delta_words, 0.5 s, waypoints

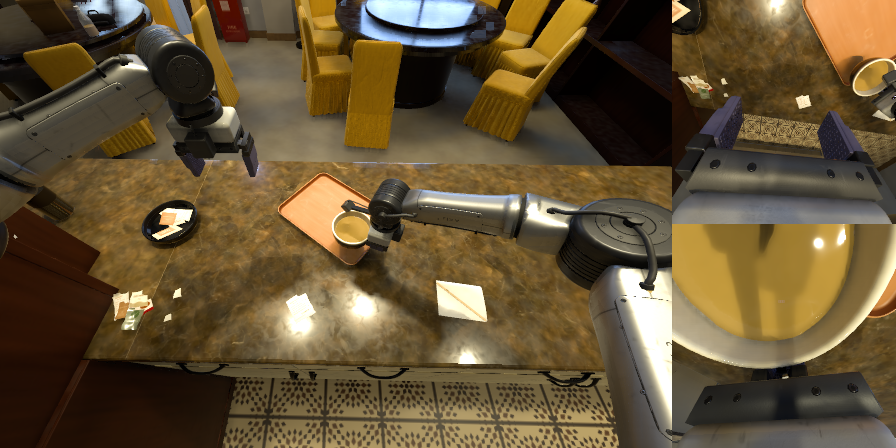R 114 575 328, 1 100 -1, 37 0 93, 9. L -210 324 354, 0 100 0, 100 0 -1, 94. Base. Camera 646, 0 83 56, 100 0 0

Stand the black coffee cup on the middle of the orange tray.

R left 49 down 8 away 93 tipaway 1 cw 10 tipleft 1 close 9 L right 0 B500500500
